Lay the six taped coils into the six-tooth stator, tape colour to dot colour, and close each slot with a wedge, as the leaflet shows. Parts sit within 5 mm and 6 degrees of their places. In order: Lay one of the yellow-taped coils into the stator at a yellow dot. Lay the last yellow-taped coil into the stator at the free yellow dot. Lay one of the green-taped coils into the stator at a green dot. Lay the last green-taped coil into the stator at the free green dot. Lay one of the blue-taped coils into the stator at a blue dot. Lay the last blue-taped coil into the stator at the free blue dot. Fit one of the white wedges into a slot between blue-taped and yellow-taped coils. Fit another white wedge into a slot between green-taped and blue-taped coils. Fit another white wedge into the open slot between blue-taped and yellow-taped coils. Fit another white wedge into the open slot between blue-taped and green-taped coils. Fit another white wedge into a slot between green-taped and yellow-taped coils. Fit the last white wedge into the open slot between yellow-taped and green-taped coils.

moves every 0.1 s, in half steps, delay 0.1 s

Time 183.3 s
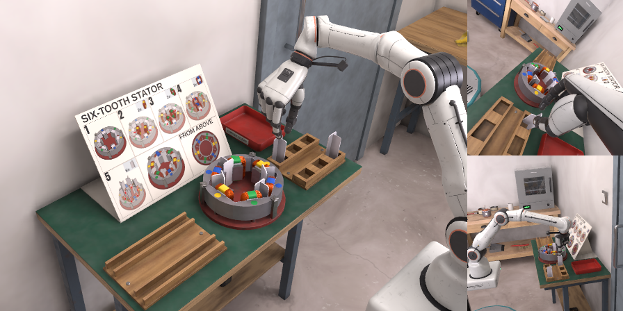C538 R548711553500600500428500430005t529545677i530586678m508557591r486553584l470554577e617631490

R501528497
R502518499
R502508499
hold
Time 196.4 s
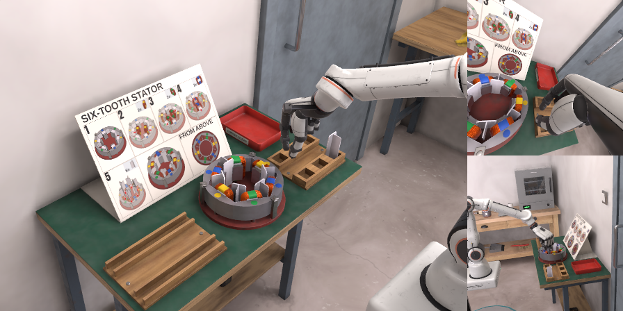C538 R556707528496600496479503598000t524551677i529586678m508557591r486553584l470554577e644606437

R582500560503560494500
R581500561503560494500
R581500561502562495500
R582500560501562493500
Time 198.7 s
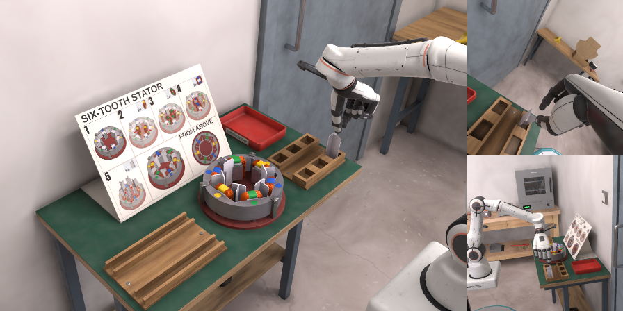C538 R594709558500600500571500570000t524551677i529586678m508557591r486553584l470554577e633609453

R501534497
R499530498
R500524500500500500500
R502514499
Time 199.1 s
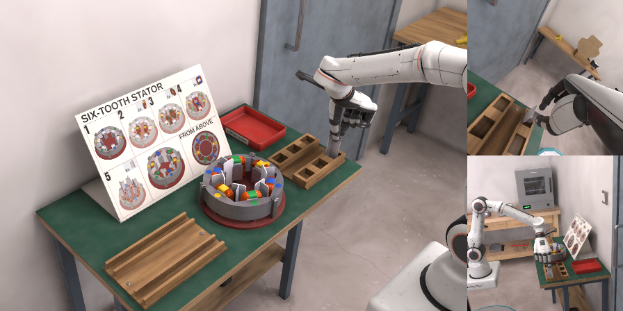C538 R594716557500600500571500570000t524551677i529586678m508557591r486553584l470554577e631609455

hold
hold
hold
Rt500503501i501494500
Rt503505500
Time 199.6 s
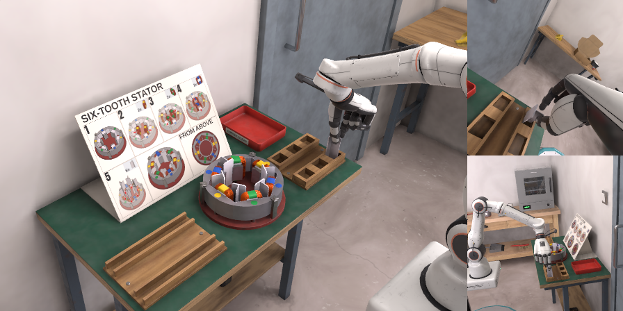C538 R594717557500600500571500570000t524551677i530586678m508557591r486553584l470554577e631610456

Rt504506500i500493499
Ri499492498
Rt502502499
Rt501502499i499494498
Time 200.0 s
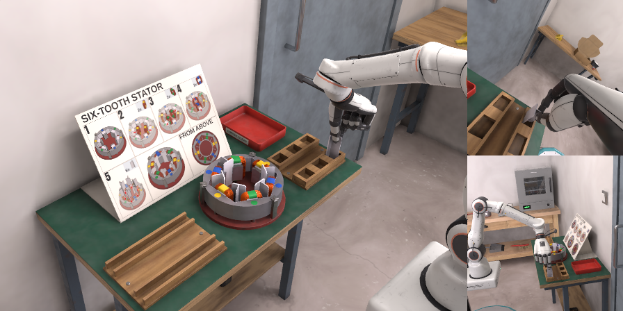C538 R594717557500600500571500570000t528556677i530577677m508557591r486553584l470554577e631610456

Rt502504498i500493497
Rt502506498i500492497
Rt503508497i500491496
Rt502510497i499490496
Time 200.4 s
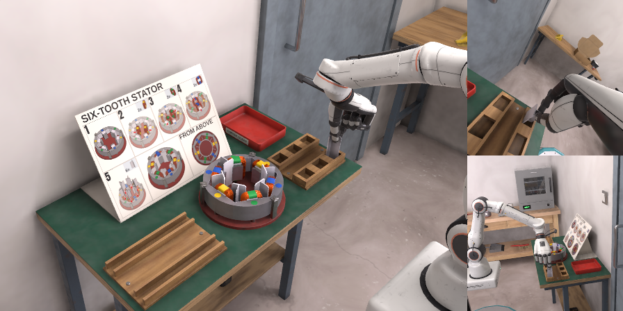C538 R594717557500600500571500570000t529555676i530574676m508557591r486553584l470554577e631610456

Rt502511497
hold
R502494499
R502472499
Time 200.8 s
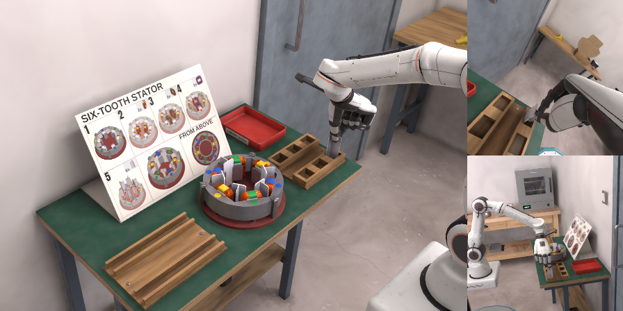C538 R594717557500600500571500570000t529556677i530575677m508557591r486553584l470554577e631610456

R502446499
R501424497
R498416496500498500500
R485420492500486500500
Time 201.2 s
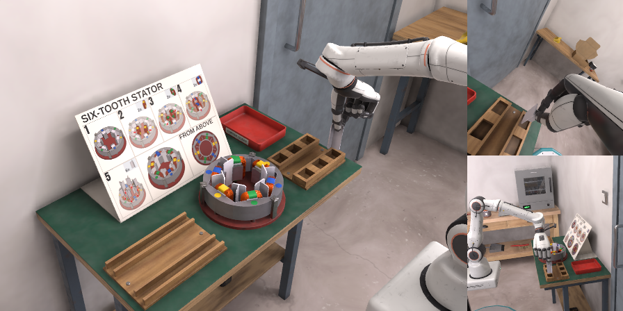C538 R594705557500600500571500570000t529556677i530575677m508557591r486553584l470554577e633609453

R467428490500472500500
R453452484499458498500
R446480479499450498500
R442496477498448501500
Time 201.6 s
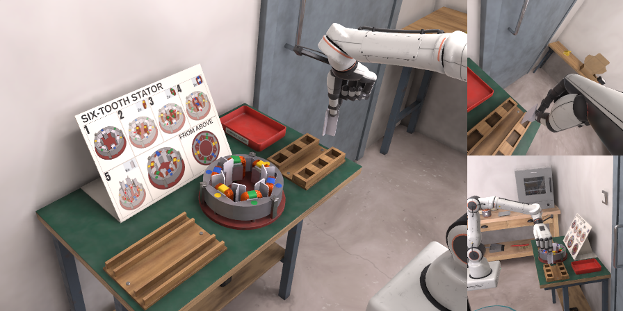C538 R586692555501600500551500586000t529556677i530575677m508557591r486553584l470554577e637607447

R443502479499448503500
R440504478500446504500
R440502478502446504500
R441502479501448502500
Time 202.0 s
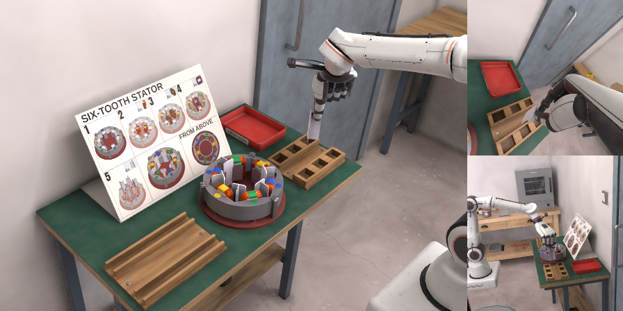C538 R573693550501600500514500599000t529556677i530575677m508557591r486553584l470554577e640606442

R441504479499448503500
R441504479500446504500
R443502479500446504500
R443502479500448504500
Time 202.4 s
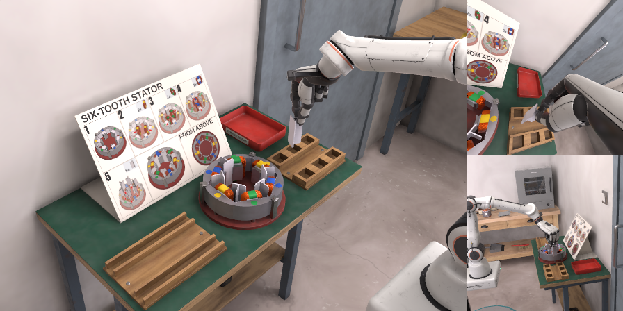C538 R559693545502600500473500596000t529556677i530575677m508557591r486553584l470554577e641606441

R441502479498448505500
R441504479497448504500
R444504480499448503500
R444502480500448504500
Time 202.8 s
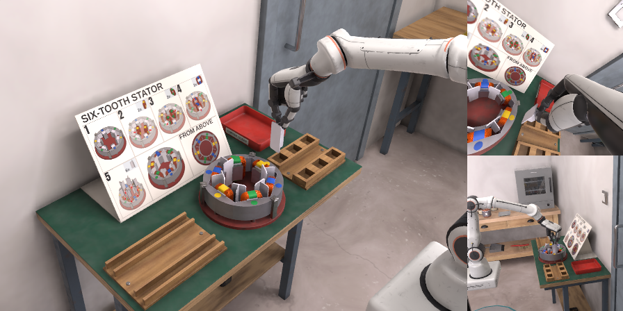C538 R546694541502600501438501578000t529556677i530575677m508557591r486553584l470554577e639607444

R444502480498450505500
R441504479497448504500
R443504479497448504500
R449504482497454504500
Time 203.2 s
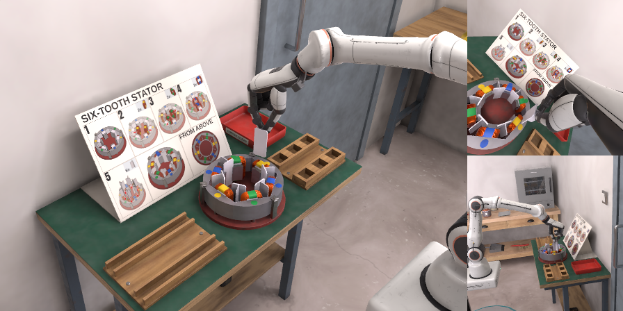C538 R533695536502600501412501548000t529556677i530575677m508557591r486553584l470554577e633608449

R457502484497462504500
R475502491497478504500
hold
hold
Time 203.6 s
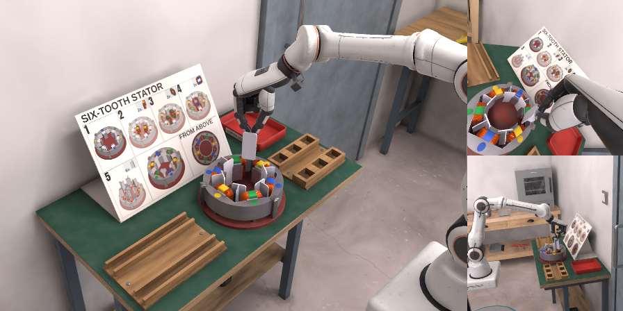C538 R525695534500600501404500526000t529556677i530575677m508557591r486553584l470554577e627610455

R504500498498500501500
R502500499498500501500
hold
hold
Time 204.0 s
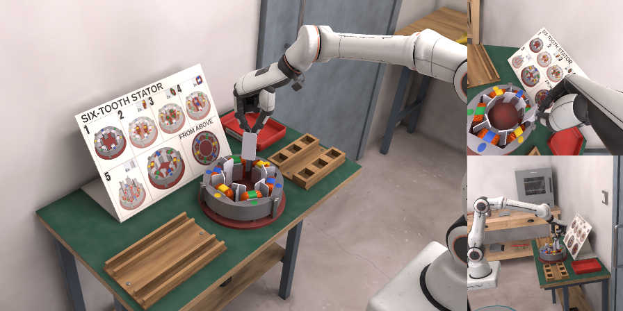C538 R525695534500600500404500526000t529556677i530575677m508557591r486553584l470554577e627610456

R504510500498502501500
R505520502496504500500
R503524501
R502518499500502500500
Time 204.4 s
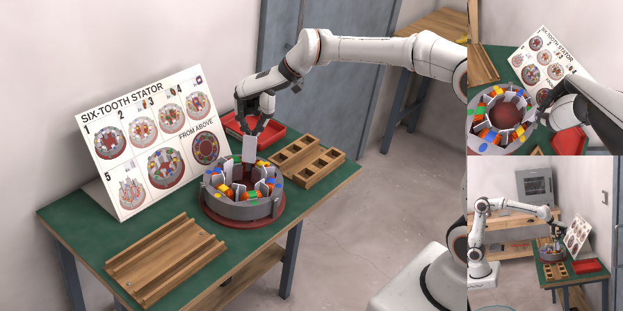C538 R526698534500600498404500528000t529556677i530575677m508557591r486553584l470554577e627611456

R502512499
R504508498
R503506496
R501502497
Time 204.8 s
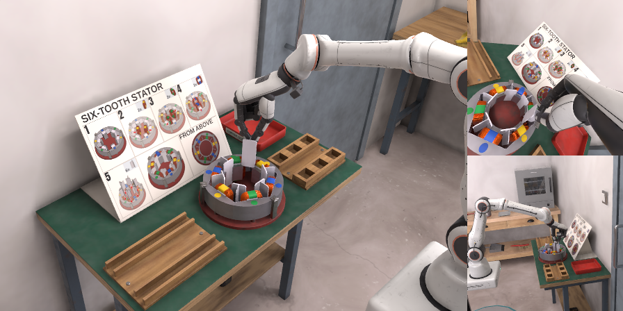C538 R526702534500600498404500529000t529556677i530575677m508557591r486553584l470554577e626611457

R501500497
R502504499
R503506501
R503506501
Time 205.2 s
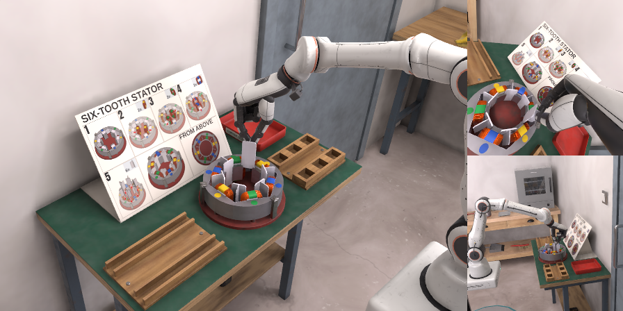C538 R525703534500600498404500529000t529556677i530575677m508557591r486553584l470554577e626611457

hold
R504500498
hold
R502498499
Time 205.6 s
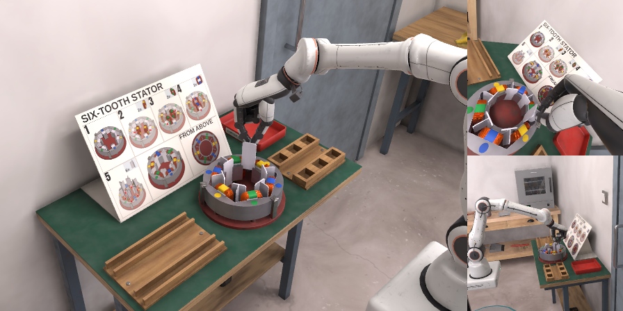C538 R526704534500600498404500529000t529556677i530575677m508557591r486553584l470554577e626611457

R502502499
R502520499
R502538499
R502546499
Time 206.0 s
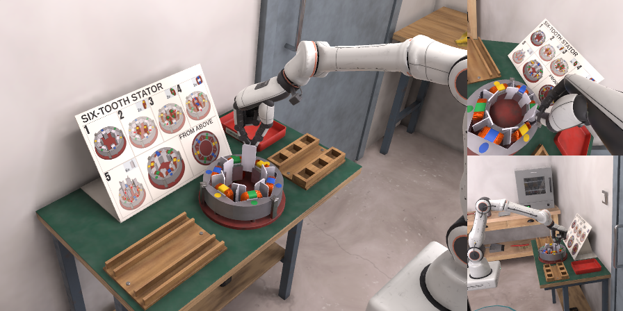C538 R526707534500600498404500529000t529556677i530575677m508557591r486553584l470554577e626611458

R504544498
R504534498
R503522501
R503510501
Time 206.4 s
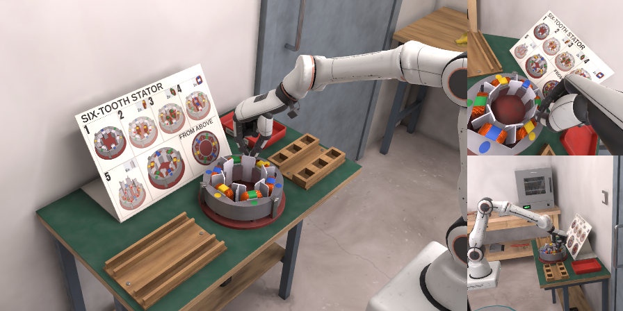C538 R526716534500600498404500529000t529556677i530575677m508557591r486553584l470554577e624612460

hold
Rt500501500i500499500
Rt499502499i499498499
Rt503488500i500506500
Rt507490499i499506500
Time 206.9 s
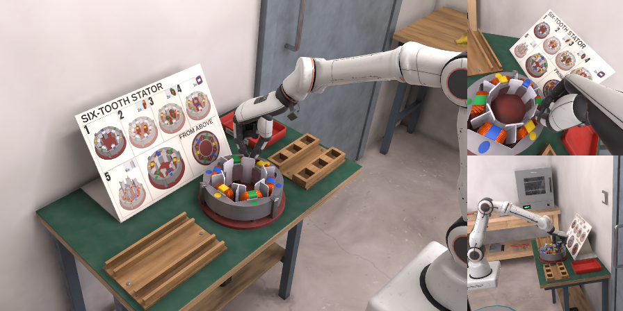C538 R526717534500600498404500529000t528555677i530576677m508557591r486553584l470554577e623612460

Rt509488499i499506500
R503500496498498501500t507483501i500506500
Rt501479503i501503500
R504502498500500500500t496487503
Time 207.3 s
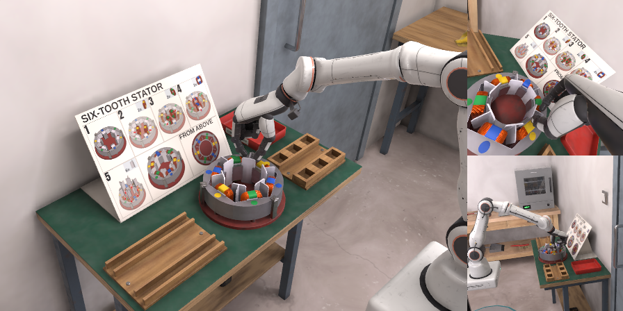C538 R526716534499600498404500528007t537543675i529584677m508557591r486553584l470554577e623612461

Rt490498502
Rt487510501
Rt485511501
Rt488512500
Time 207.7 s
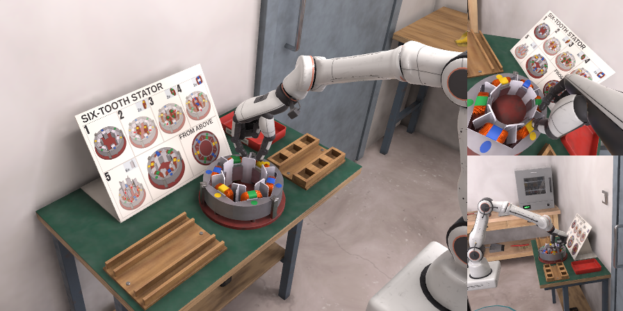C538 R526716534500600498404501528009t528541678i530584677m508557591r486553584l470554577e623612460

Rt495513498
Rt503510497
Rt509500498
R502494499t506494500
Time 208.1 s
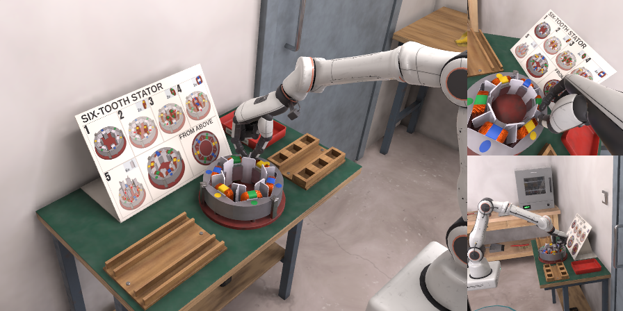C538 R526717534500600498404500528000t524555676i530583677m508557591r486553584l470554577e623613461

R502474499t497497501
R501450497t492501501l500500501
R497428486505494502500t494485502i498516502m501501506r500501504l500500502
R496422471510484501500t498475501i496524502m501503510l500501504
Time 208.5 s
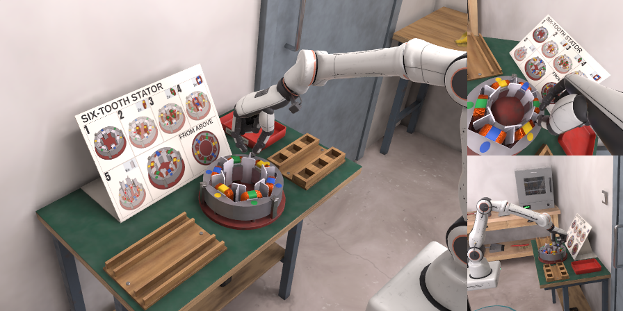C538 R526710533499600499404500528000t522551677i530585677m508557591r486553584l470554578e625612459

R490434448517474502500t500473500i495524501m501503510l501501504
R488454431522466504500t500482499i494515500m500503507r500502505l501501504
R487466421522462504500t500489499i496508499m500502504r500502505
R488468423522462504500t500494499i497505499m500501503
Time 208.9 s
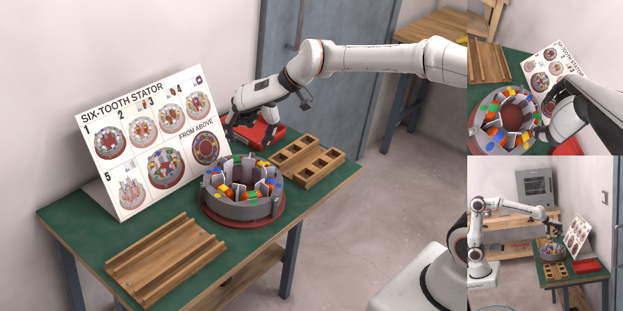C538 R523697522496599513400495506044t521522677i523613679m509561603r486555591l470555583e631608450

R487470425523462506500l500501501
R487472425523462506500t500498500r500501501
R489472424522462504500
R490472426522462504500
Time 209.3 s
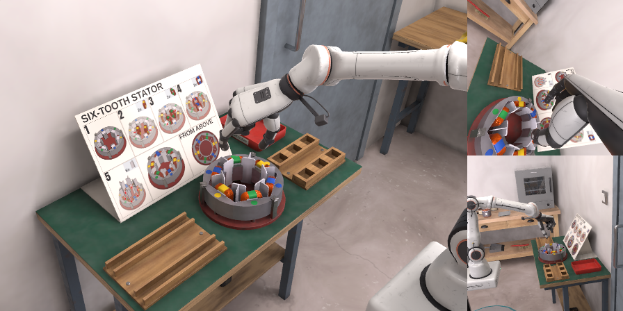C538 R519690506486595530403493476051t521517677i521616678m509561605r486557593l470556584e639606441

R489472424521462505500
R488472423521462505500
R488472427522462504500
R488472427522460504500
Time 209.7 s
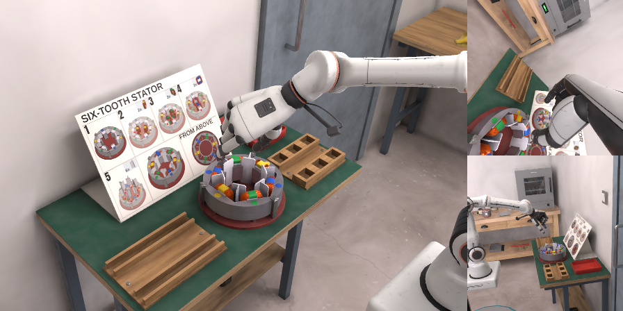C538 R515684490473587541414497449051t521516677i521616678m509561605r486557593l470556584e646606436

R489472429521462505500
R489474429521462505500
R491478441518468504500
R494484455513476502500
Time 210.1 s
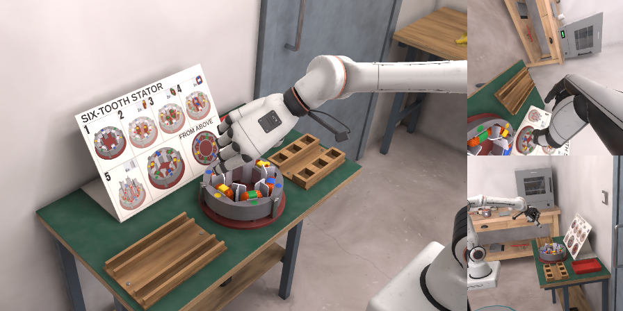C538 R512678474458578546432506427051t521516677i521616678m509561605r486557593l470556584e652606433

R497490477505486502500
hold
hold
hold
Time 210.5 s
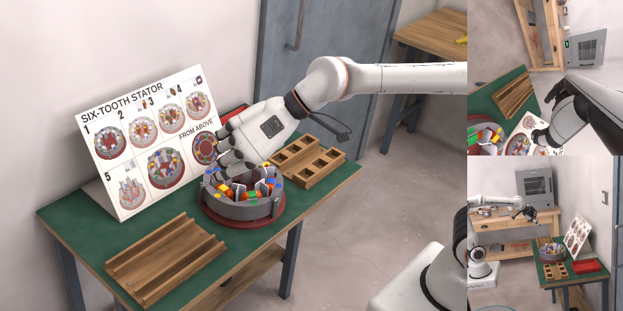C538 R511676470453575546438509422051t521516677i521616678m509561605r486557593l470556584e654606433

hold
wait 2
R504498503
hold
hold
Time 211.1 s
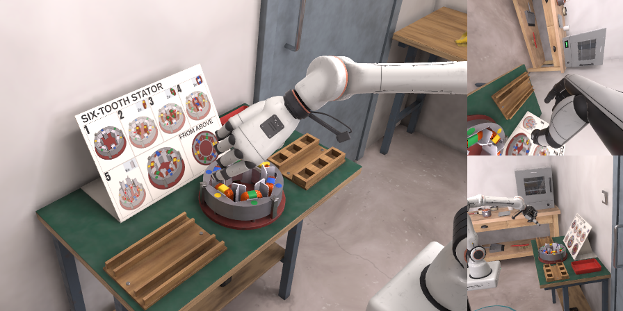C538 R511676470453576546438509422051t521516677i521616678m509561605r486557593l470556584e653606433

hold
hold
hold
hold
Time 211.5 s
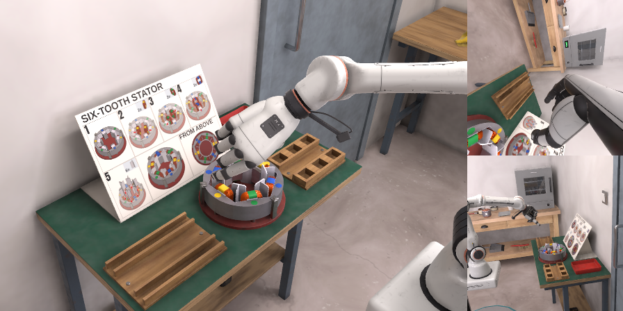C538 R511676470453576546438509422051t521516677i521616678m509561605r486557593l470556584e653606433

hold
hold
hold
hold
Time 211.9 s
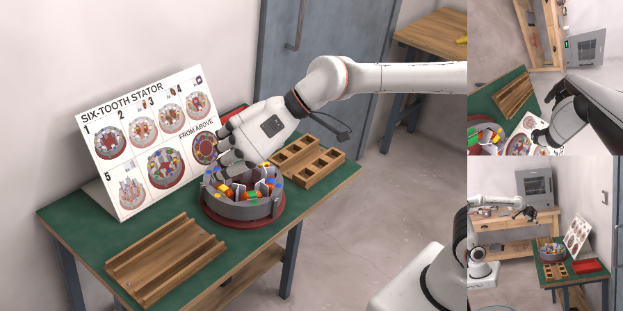C538 R511676470453576546438509422051t521516677i521616678m509561605r486557593l470556584e653606433

done
